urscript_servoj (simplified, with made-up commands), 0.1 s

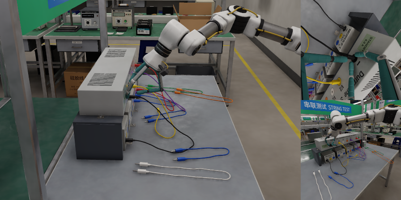R joints 119 14 -108 77 80 -66 67, 861 -7 975, 55 0 -83, 83 0 55, 24, tips 0 -16 168, 16 10 199, -17 11 198. Torso joints 223. Base. Camera 736 1152 1460, 4 -92 -40, -100 -4 0
servoj([2.0687, 0.2433, -1.8839, 1.3368, 1.3966, -1.1537, 1.1673])
rq_move(220)
set_thumb([0.000, -0.016, 0.168])
set_index([0.016, 0.010, 0.199])
set_middle([-0.017, 0.011, 0.198])
set_torso([0.223])
set_base([0.000, 0.000, 0.0000])

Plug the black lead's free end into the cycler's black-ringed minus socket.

servoj([2.0785, 0.2870, -1.8935, 1.4505, 1.3471, -1.1513, 1.2514])
rq_move(210)
set_index([0.017, 0.011, 0.198])
set_middle([-0.025, 0.011, 0.200])
set_base([0.000, 0.000, -0.0001])
